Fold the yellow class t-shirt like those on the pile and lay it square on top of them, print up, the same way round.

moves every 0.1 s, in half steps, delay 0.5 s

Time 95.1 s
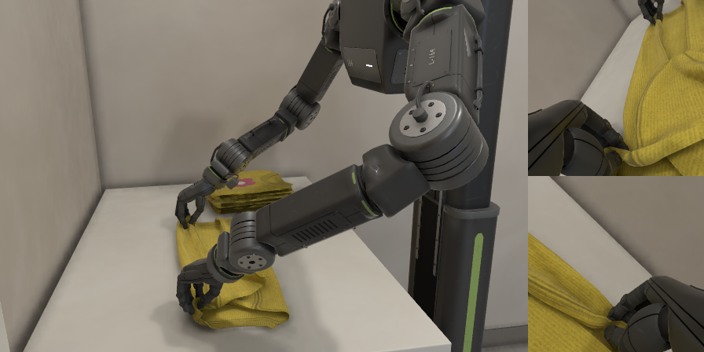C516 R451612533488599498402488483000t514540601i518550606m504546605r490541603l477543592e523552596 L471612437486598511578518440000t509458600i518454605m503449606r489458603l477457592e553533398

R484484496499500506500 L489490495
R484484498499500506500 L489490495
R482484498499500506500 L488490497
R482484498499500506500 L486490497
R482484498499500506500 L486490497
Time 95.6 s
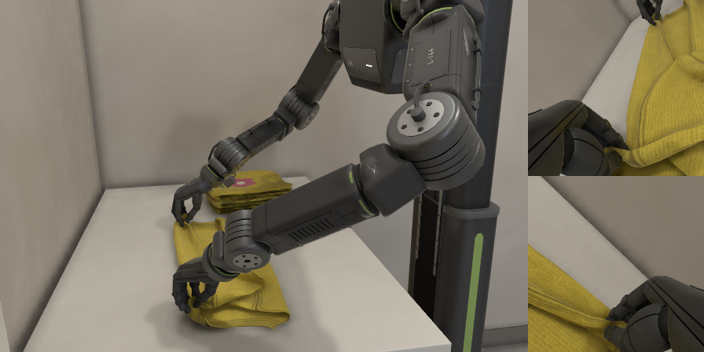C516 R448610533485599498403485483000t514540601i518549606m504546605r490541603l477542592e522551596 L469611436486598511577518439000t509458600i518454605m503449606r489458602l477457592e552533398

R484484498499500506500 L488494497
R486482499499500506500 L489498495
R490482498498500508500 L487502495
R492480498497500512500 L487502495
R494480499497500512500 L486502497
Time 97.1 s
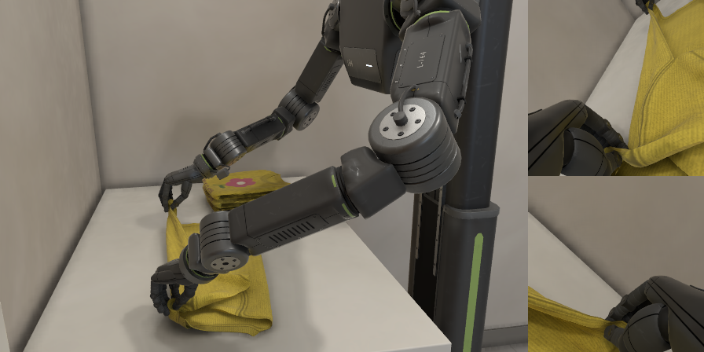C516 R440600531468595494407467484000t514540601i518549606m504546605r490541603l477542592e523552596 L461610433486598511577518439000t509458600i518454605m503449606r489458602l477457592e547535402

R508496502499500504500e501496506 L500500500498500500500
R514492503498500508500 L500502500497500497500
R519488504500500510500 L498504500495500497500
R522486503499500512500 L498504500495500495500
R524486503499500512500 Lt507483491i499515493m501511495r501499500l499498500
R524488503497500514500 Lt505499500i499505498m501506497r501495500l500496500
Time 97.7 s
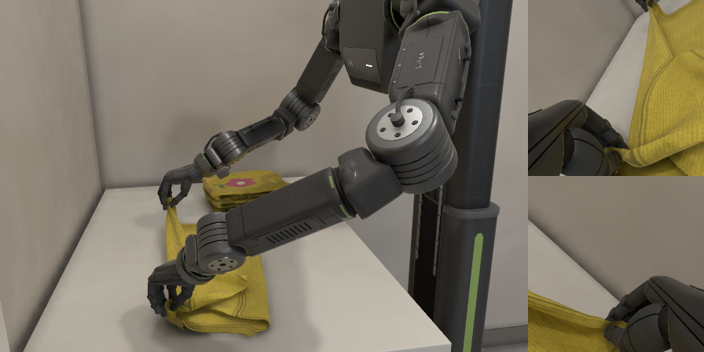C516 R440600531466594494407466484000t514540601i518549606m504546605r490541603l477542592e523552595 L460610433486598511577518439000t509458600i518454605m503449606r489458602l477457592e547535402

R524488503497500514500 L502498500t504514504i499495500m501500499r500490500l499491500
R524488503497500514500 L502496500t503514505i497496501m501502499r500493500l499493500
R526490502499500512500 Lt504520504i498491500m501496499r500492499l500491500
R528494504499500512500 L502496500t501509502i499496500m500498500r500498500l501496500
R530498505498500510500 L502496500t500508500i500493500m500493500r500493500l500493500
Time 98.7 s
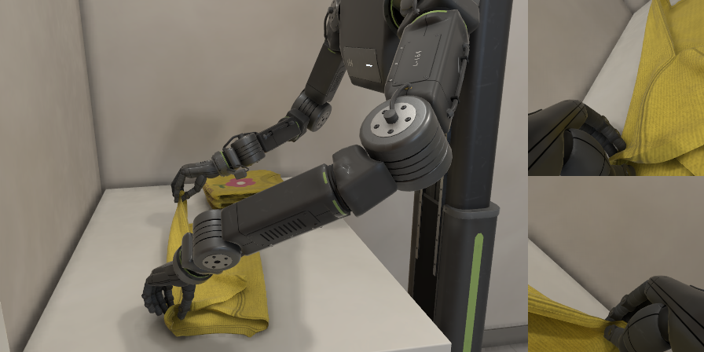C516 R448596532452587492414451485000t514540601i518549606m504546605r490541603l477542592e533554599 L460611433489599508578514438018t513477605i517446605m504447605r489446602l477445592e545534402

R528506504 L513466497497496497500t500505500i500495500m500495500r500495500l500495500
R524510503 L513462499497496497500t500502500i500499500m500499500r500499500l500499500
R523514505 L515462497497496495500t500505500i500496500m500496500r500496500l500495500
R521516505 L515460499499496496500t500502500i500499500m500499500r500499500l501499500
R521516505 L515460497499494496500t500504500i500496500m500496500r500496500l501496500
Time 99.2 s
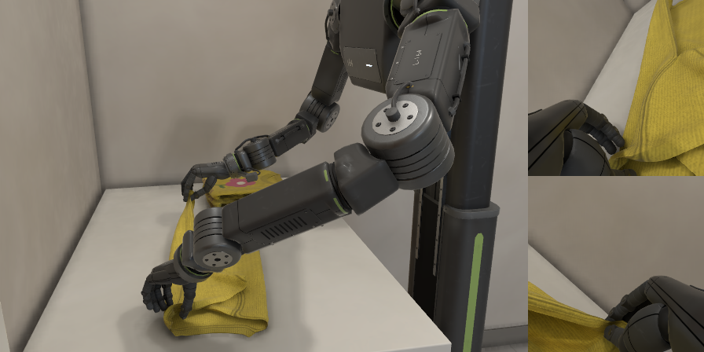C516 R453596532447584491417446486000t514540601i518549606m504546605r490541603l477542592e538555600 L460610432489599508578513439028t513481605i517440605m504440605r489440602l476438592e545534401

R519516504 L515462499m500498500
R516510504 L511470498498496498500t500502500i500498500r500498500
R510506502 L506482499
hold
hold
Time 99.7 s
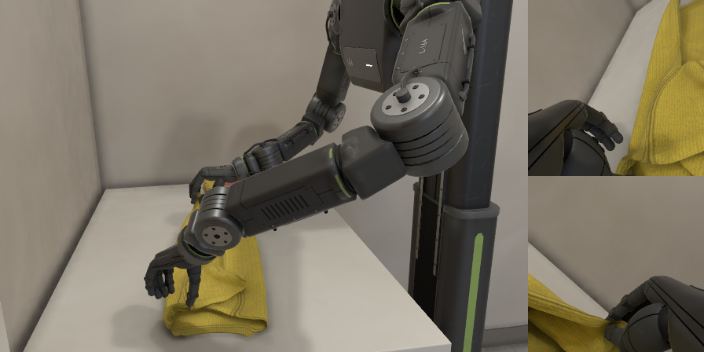C516 R457598533445583491418444486000t514540601i518549606m504546605r490541603l477542592e543555601 L463602431492599506580510441036t513485605i517436605m504436605r489436602l477434592e547527396

hold
hold
hold
hold
hold
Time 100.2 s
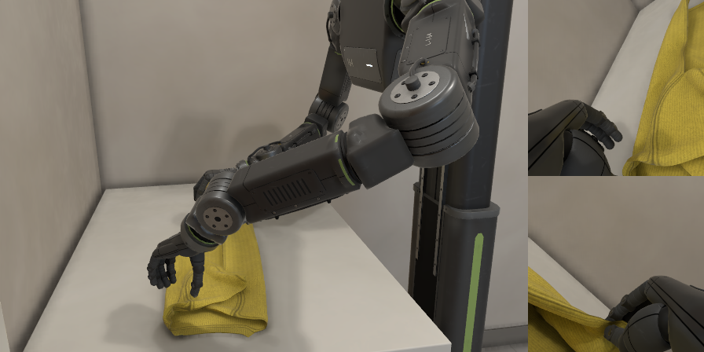C516 R459600534445583491418444486000t514540601i518549606m504546605r490541603l477542592e544555601 L464599431493600505581509442040t513487605i517434605m504434605r489434602l477432592e548524394

R502504502
R500510502
R500514502
R500516500e495502495
R500516500
R500516500
R500516502500500502500
R500516502
R498514502500500500500
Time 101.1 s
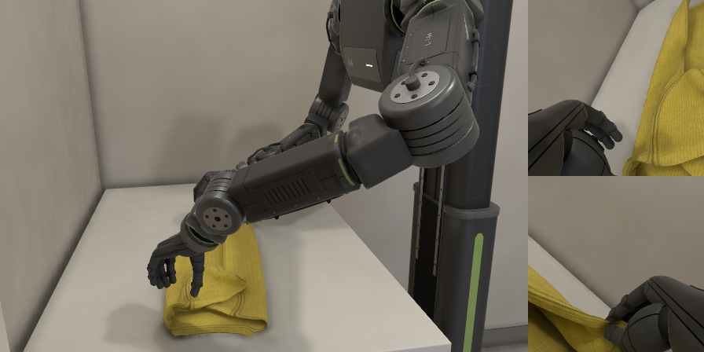C516 R459601534445583490418444486000t514540601i518549606m504546605r490541603l477542592e544556600 L464599431493600505581509442040t513487605i517434605m504434605r489434602l477432592e549524394

R498514502501500496500
R496514501501500494500
R494514501501500494500
R494514501501500494500
R494512501501500494500
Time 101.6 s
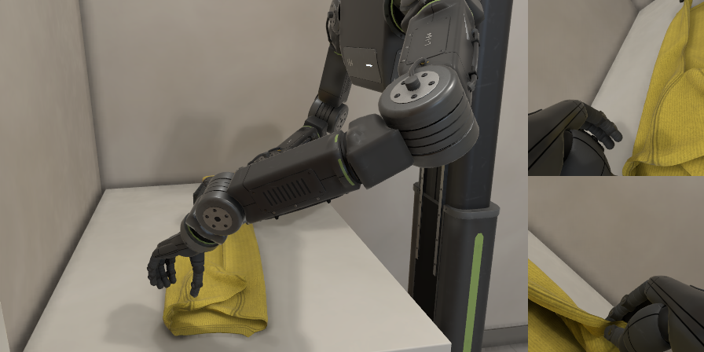C516 R459604533445583490418444486000t514540601i518549606m504546605r490541603l477542592e544557599 L464599431493600505581509442040t513487605i517434605m504434605r489434602l477432592e549524394

R494514501501500494500
R496512501501500494500
R498510502
hold
hold
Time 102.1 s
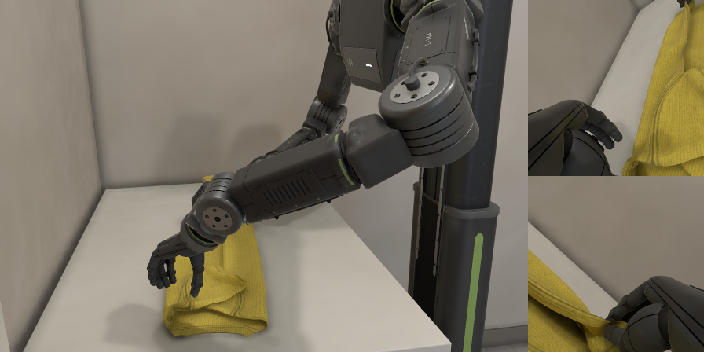C516 R457607533448585491417447486000t514540601i518549606m504546605r490541603l477542592e543557598 L464599431493600505581509442040t513487605i517434605m504434605r489434602l477432592e549524394

hold
hold
R502498502499500494500t503525484i498477489m500491495
R505498503501500486500t501512494i498486494m499496498r500503500l499504500
R508498502503500480500t499494501i499497498m499502500r500507500l501505500
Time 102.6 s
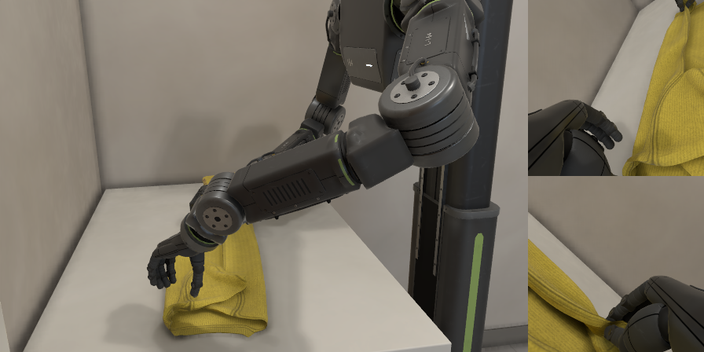C516 R457610533450586492415450485000t514540601i518549606m504546605r490541603l477542592e542557597 L464599431493600505581509442040t513487605i517434605m504434605r489434602l477432592e549524394

R510498502503500478500t499489503i500499499m499503501r500509500l500507500
R510498502503500476500t499483503i500503499m500508500r500508500l500509500
R510498502503500476500t499487503i500502500m500505501l500506500
R510498502503500476500t500491501i500506500m500507500r500507500l500507500
R510500502503500476500t500498500i500503500m500502500r500504500l500504500
R512498503503500476500t500497500i500506500m500505500r500506500l500506500
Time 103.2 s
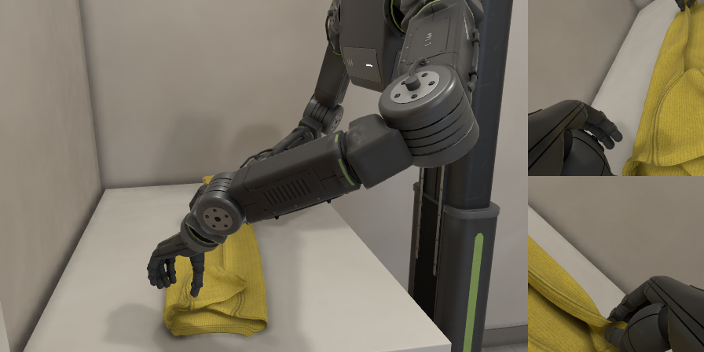C516 R457610534456590492412456485000t514538602i517550606m503547605r490545602l477546592e540556598 L464599431493600505581509442040t513487605i517434605m504434605r489434602l477432592e549524394

R514498503503500476500t500499500i500502500m500501500r500502500l500503500
R513498505504500474500t500495500i500506500m500505500r500505500l500506500
R513496505504498474500t500498500i500502500m500501500r500502500l500502500
R513498505506498475500t500494500i500506500m500506500r500506500l500506500
R514498503506500475500t500498500i500501500m500502500r500502500l500501500
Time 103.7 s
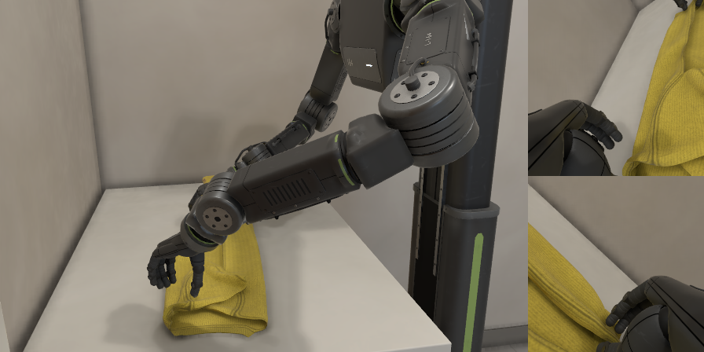C516 R459610534471595495406470484018t513523605i517554605m503555605r490555602l477556592e536554600 L464599431493600505581509442040t513487605i517434605m504434605r489434602l477432592e549524394

R516498504504500474500t500494500i500506500m500506500r500506500l500506500e470486503
R516496504504500474500t500499500i500501500m500501500r500501500l500501500
R518496504503500476500t500496500i500504500m500504500r500504500l500504500
R519496504503500478500t500498500i500501500m500501500r500501500l500501500
R523498505503500478500t500497500i500503500m500503500r500503500l500503500
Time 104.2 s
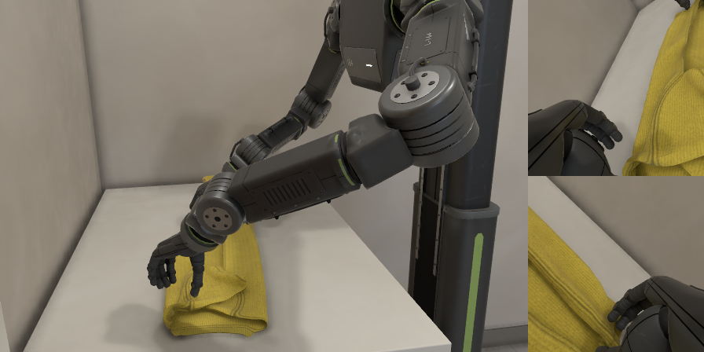C516 R462610535489599498402488483030t512518605i517561605m503561605r490561603l477563592e531552602 L464599431493600505581509442040t513487605i517434605m504434605r489434602l477432592e549524394

R523496507504498481500
R519484506503496488500
R515472506500494498500
R511464507499494504500
R509460506498492508500
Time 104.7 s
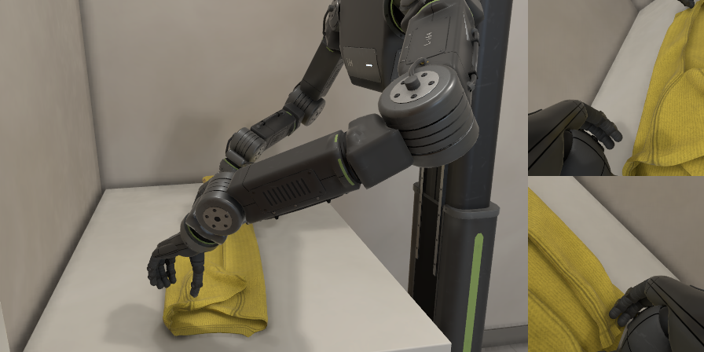C516 R466609535503600500401503483037t512514605i517564605m503564605r490565603l477566592e528550602 L464599431493600505581509442040t513487605i517434605m504434605r489434602l477432592e549524394

R507458506498492510500
R507456506498492510500
R507456506498492510500
R507458504498492510500
R507470504
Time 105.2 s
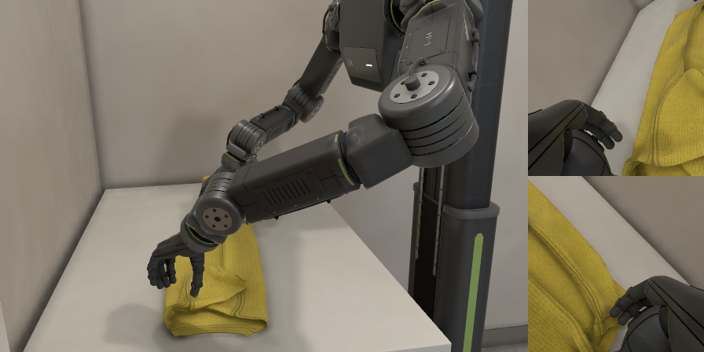C516 R469606536508600501402508481040t512513605i517566605m503566605r490566603l477568592e527548605 L464599431493600505581509442040t513487605i517434605m504434605r489434602l477432592e549524394

R505482503
hold
hold
hold
B501501500
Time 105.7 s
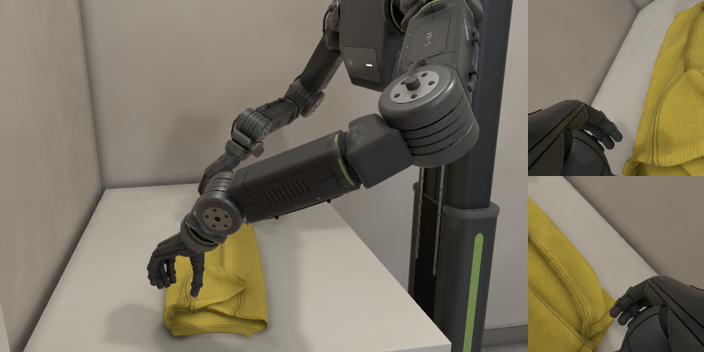C516 R470598537501600500403501475040t512513605i517566605m503566605r490566603l477568592e528545609 L464599431493600505581509442040t513487605i517434605m504434605r489434602l477432592e549524394

B508505501
B520512502
B530518503
B531519503
B522514503
hold
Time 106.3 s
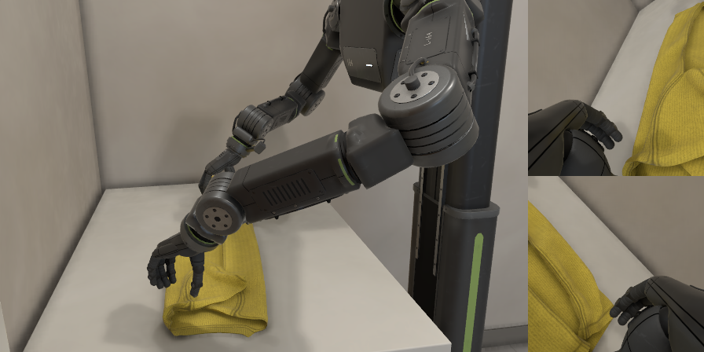C516 R470596537500600500403500474040t512513605i517566605m503566605r490566603l477568592e527544610 L464598431493600505581509442040t513487605i517434605m504434605r489434602l477432592e548524393

hold
hold
hold
hold
hold
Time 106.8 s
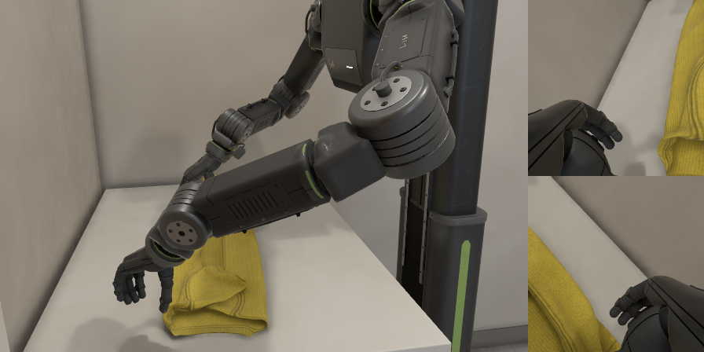C516 R457597526501600500404501474040t512513605i517566605m503566605r490566603l477568592e516544600 L452600419493600505582508443040t513487605i517434605m504434605r489434602l477432592e538524384

hold
hold
hold
hold
hold
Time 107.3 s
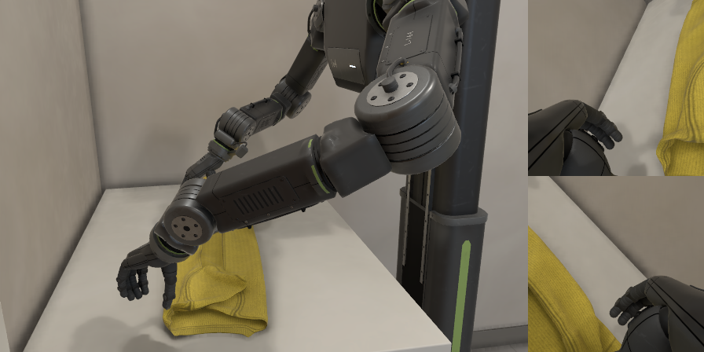C516 R459596527500600500404500474040t512513605i517566605m503566605r490566603l477568592e516544600 L454599420493600505582509443040t513487605i517434605m504434605r489434602l477432592e539525384

hold
hold
R502498500
R503496503500498500500 L507498504498500498500
R507492504500490500500 L514500509495500493500
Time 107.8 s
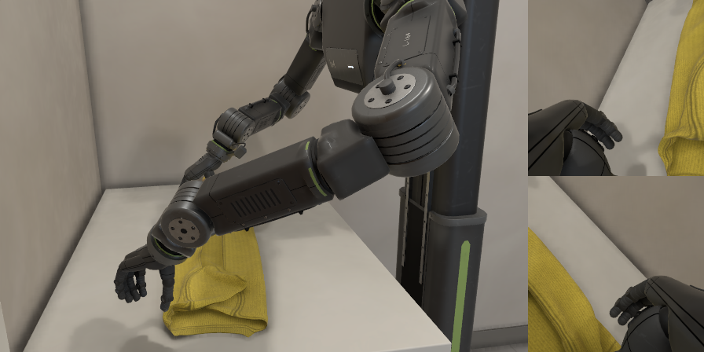C516 R459596527500600500404500474040t512513605i517566605m503566605r490566603l477568592e516544600 L454599420493600505582509443040t513487605i517434605m504434605r489434602l477432592e539524384

R511488507500482500500 L523502516492500488500l500501500
R513486507500476500500 L529502519489500485500
R514484509500474500500 L530502519488502483500
R514482509500474500500 L532502520486502482500
R516482510500474500500i500499500m500499500r500499500l500499500 L532502520486502482500t500499500i500501500r500501500
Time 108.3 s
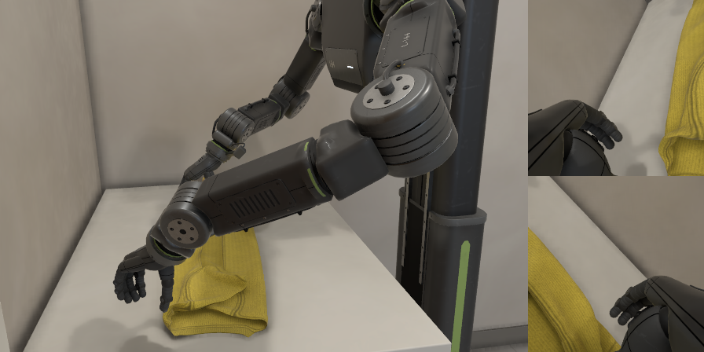C516 R459596527500600500404500473040t512513605i517566605m503566605r490566603l477568592e516544600 L454599420493600505582509443040t513487605i517434605m504434605r489434602l477432592e539524384

R517482508500474500500 L534502522488500483500e502516509
R517484508500474500500 L532502520488500483500e511534515
R514482509500474500500 L534502522488500481500e519548523
R514482509498474500500t500501500 L529506517488500483500e517552526
R514482509498474500500 L520514511491500486500e509544525
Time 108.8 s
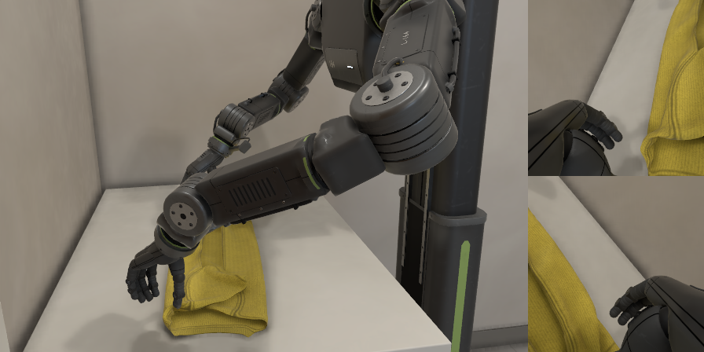C516 R461594528500600500408500460040t512513605i517566605m503566605r490566603l477568592e516539605 L459599423502600498582497442040t513487605i517434605m504434605r489434602l477433592e538523384

R517484508498472500500 L509526504492500490500e497532522
R519488506500472500500 L502532500495500493500
R521490507500472500500 L498532502495500495500
R521492507500472500500 L496526501
R521492507500470500500 L496520501
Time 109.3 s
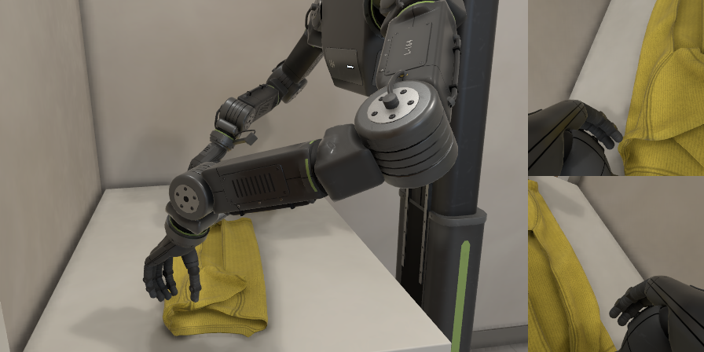C516 R464590530500600500418500443039t512513605i517565605m503565605r490566603l477567592e515532610 L466600427515598489580481443039t513487605i517435605m504434605r489435602l477433592e541531387

R523494505500470500500 L496516499
R521494505500470500500i500499500 L496516499
R521494505500470500500 L496516499
R523494505500470500500 L496516499
R523492505500470500500 L496514499
